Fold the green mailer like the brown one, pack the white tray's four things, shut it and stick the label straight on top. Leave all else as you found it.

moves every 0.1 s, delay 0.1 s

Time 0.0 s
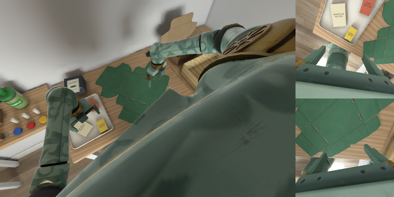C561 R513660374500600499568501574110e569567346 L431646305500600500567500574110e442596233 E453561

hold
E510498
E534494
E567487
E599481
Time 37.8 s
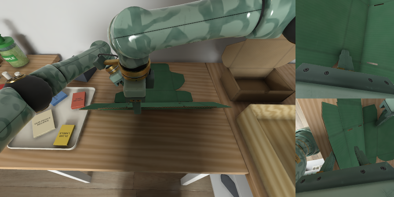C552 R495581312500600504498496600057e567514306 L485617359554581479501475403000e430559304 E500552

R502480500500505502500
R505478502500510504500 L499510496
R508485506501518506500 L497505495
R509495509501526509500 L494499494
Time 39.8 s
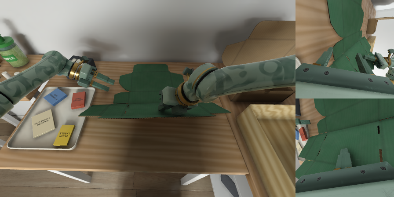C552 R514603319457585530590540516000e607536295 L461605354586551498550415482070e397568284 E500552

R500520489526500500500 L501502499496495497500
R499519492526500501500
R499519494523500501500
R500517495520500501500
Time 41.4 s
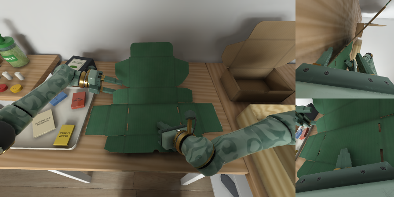C552 R513617314455556569589528535000e606564289 L474606353595531500531406485070e407579284 E500552

L527495498502503493500
L521493495505504494493
L512491492513506496500
L504492488520507497486
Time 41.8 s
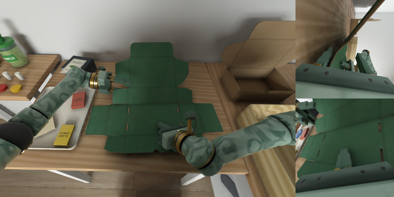C552 R513617314455556569589528535000e606564289 L483603351597523496521406474070e412583284 E500552

L500494486525508498500
L499496485528508498484
L499497484528509497500
L498498482526512496500
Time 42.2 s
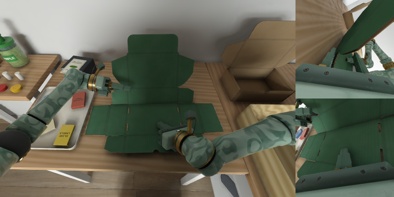C552 R513617314455556569589528535000e606564289 L483601345597522493513424437053e410587279 E500552

L498499481525514498500
L498501479525514500500
L499503478527512501500
L500506478527509502513
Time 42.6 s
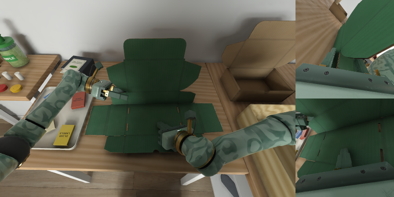C552 R513617314455556569589528535000e606564289 L482601336595526484497455411053e409589275 E500552

L500508475526506504500
L500509472523504505517
L500511474519503505500
L501512478514503505504
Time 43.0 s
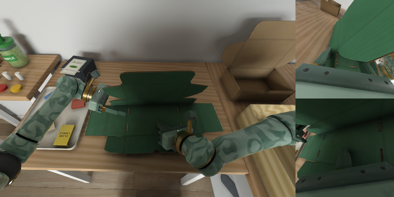C552 R513617313455556569589528535000e606564289 L482605325592537490493489401076e404594265 E500552

L500511483510503505500
L500510487508503504500
L500506492
L501504495500501501500
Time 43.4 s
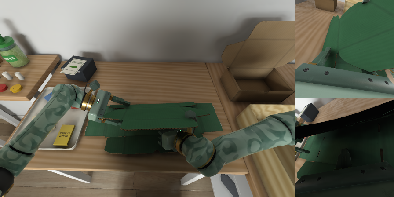C552 R513617313455557569589529535000e606564289 L482608320590543493491503400081e403596259 E500552

hold
hold
L501502498
hold
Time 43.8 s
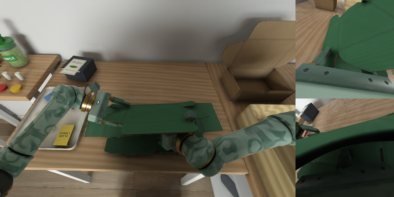C552 R513617313455557569589528535000e606564289 L482608320590544493491503400081e403596259 E500552

hold
hold
hold
L500498504495500499500
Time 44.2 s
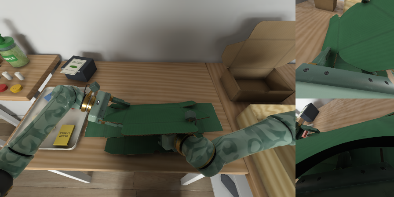C552 R513617313455557569589528535000e606564289 L482608320590544493491503400081e403596259 E500552

L500493512492499498491
L497490525488498497500
L493490535487498498485
L484499537493495507500
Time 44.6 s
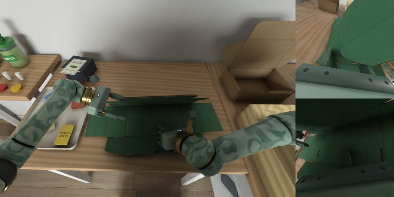C552 R513617313455557569589528535000e606564289 L480605329591539489493489401058e405592268 E500552

L476510530500492516496
L473518520505493517500
L477520511506497515500
L485514505504499510500
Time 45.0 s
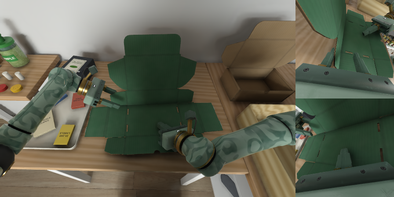C552 R513617313455557569589528535000e606564289 L470611338581559498503493400054e401587271 E500552

L494506502502499504500
L498503499500499502500
L500501496500500502500
L505499486503499503500
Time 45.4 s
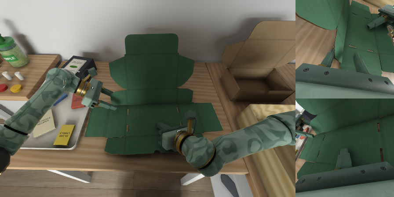C552 R513617313455557569589528535000e606564289 L468612337578562500504495400054e400587270 E500552

L511497477507499505497
L522495477514499509500
L533494485522499511491e507514487
L540496499525499510500e522520495
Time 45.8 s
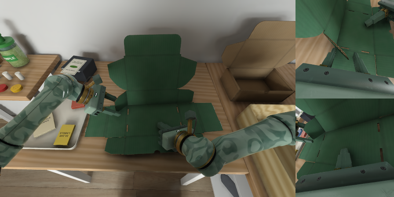C552 R514617313455557569589528535000e607564289 L477610329569570516506517402042e398590263 E500552

L541500512525499509477e532521501
L537505523522499506500
L530510527518500503481
L521511522512500501500
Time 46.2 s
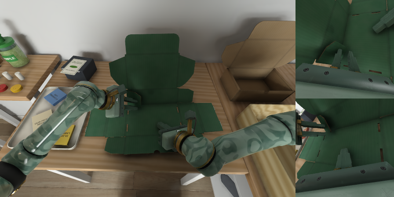C552 R513617314455557569589528535000e606564289 L492612337562568540504548412000e412598264 E500552

L512509515507500500500
L504505507502500500500
L498501499498500500500
L489494490493500500500
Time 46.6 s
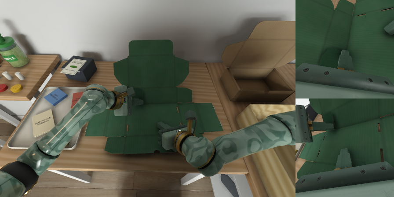C552 R513617313455557569589528535000e606564289 L494614339562566543504552415000e415599264 E500552

L478489484488500499500
L467491486480501496500
L461495492475502494500e470479506
L467498498479502493500
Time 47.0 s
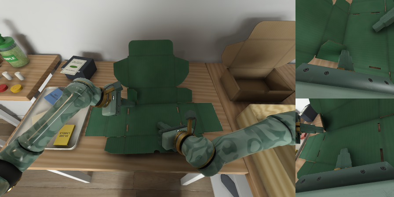C552 R513617313455557569589528535000e606564289 L482610333566571525505528404000e403592266 E500552

L478500500486502493500
L488500501493501496500
L496500501497500499500
hold
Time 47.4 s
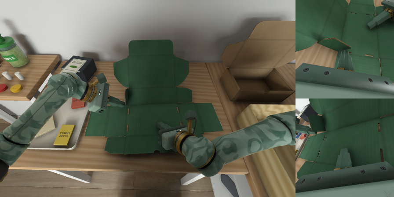C552 R513617313455557569589528535000e606564289 L476609333571569514505515401000e400590266 E500552

hold
hold
hold
L500501502
hold
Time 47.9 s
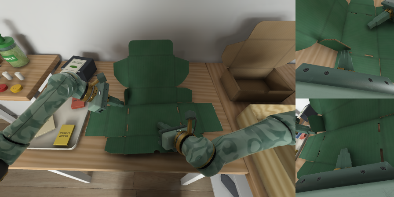C552 R513617313455557569589528535000e606564289 L476610333571569514505515401000e400590266 E500552

hold
hold
R501505501 L499500495499500503500
R501499502495501498500 L497500486498499507500
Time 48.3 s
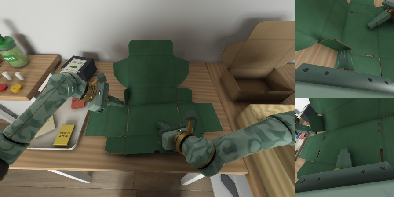C552 R514617313455557568589528535000e606564289 L476610332570570514505515401000e399589266 E500552

R501493506490500498500 L496499472497499513500
R502488510485500498500 L497497459496498519500
R504491513478500497500e500456515 L506495450495498519500
R505496515473500496500e497449516 L516494446495499517500
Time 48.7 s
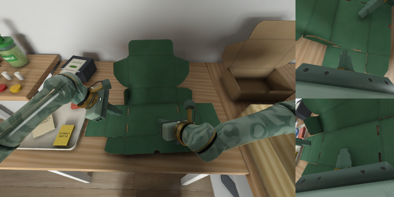C552 R515614317458572555591532528000e607552293 L476608316551585512505511401000e394583267 E500552

R505498516471500497500e494451513 L523494446495500516500
R506500515472500497500 L526494447495500515500
R506502514472500496500 L529498447496499513500
R505505513473500496500 L531504451498500510500e541501530
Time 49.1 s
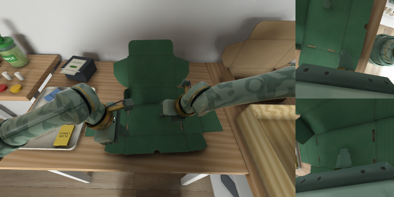C552 R517614324463590520593535513000e602534298 L487607294532595508505506400000e403580280 E500552

R503508510478500497500 L529511458498500507500e541508520
R502511505485500498500 L524516467499500505500e535512510
R501513501492500499500 L515517481e520513499
R500513498 L507515493e507512492
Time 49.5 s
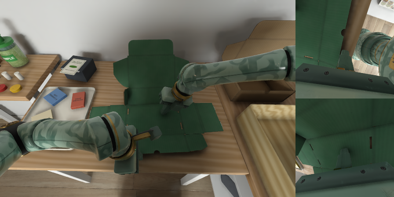C552 R518618327465594499594535505000e596534301 L497612280524597507505506400000e416584284 E500552

R500508498 L502508499e501507493
R500508498 L500503500
hold
hold
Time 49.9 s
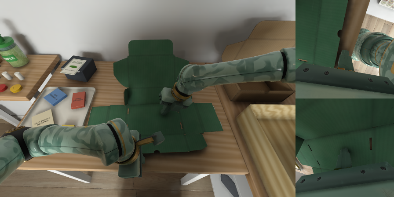C552 R518618327465594499594535505000e597535301 L497615280524597507505506400000e417586283 E500552

hold
hold
hold
L500499500
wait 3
R500509498 L499506503
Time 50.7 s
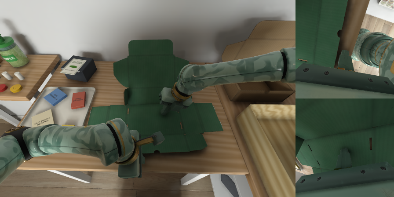C552 R518618327465594499594535505000e597535301 L497614280524597507505506400000e417586283 E500552

R500511498 L499511506499501501500
L499510510
L499504513501500500500
L499494513503500500500
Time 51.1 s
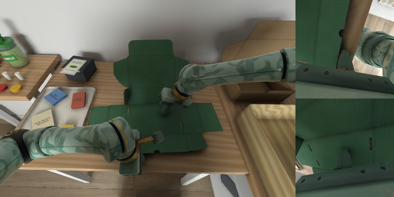C552 R518618327465594499594535505000e597535301 L497618283524597506504505400000e415587281 E500552

L499484513504500500500
L500478519507500500500
L500477525509500501500e504485514
L500480532511500501500e503488511
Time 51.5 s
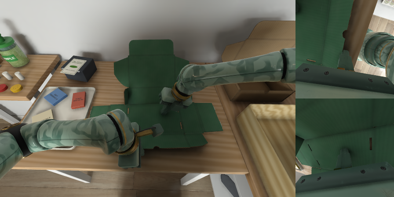C552 R518618328465594499594535504000e597535302 L497611288523596512504512401000e416582287 E500552

L500485537509500500500e501491508
L500493540498500500500e499492506
L499499540488499499500e500493506
L499505534487499499500e502498503
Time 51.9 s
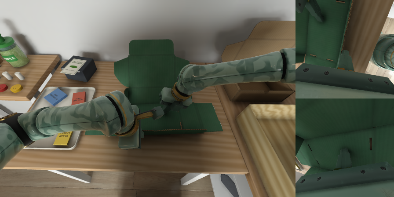C552 R518619328465594499594535504000e597535302 L496606303523596515504514401000e416578290 E500552

L499510527490500499500
L499511520494500500500
L499510515497500500500
L500506511
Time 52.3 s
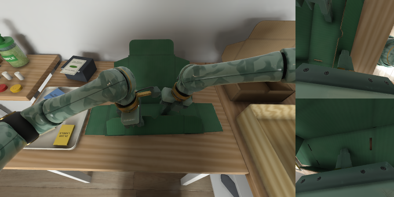C552 R518618328465594500594535504000e597535302 L496609312524597500504499400000e418578290 E500552

hold
hold
hold
hold
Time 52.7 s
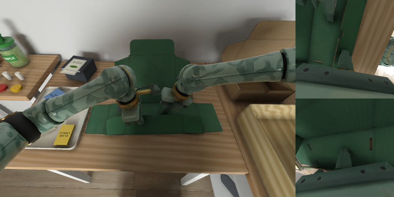C552 R518618328465594500594535504000e597535302 L496610313524597499504498400000e418579291 E500552

L500497499503499500500
L500492492505499500500
L501489479510500500500
L500489467513501499500e492502495
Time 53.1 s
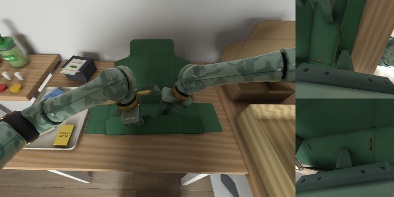C552 R518618328465594499594535504000e597535301 L496607310523597505505504400000e416577290 E500552

L491496462508501492500e477515476
L479504466502502484500e457526451
L467512477499502479500e440525428
L458516490499503478500e433509415
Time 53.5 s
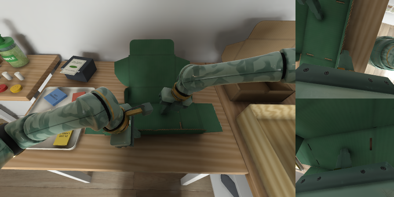C552 R518618328465594499593535504000e597535301 L490607296539591513504513401000e400586271 E500552

L454518501500503479500e438489419
L456516510502502482500e452477437
L472506524504501489500e478484474
L493496535504500496500
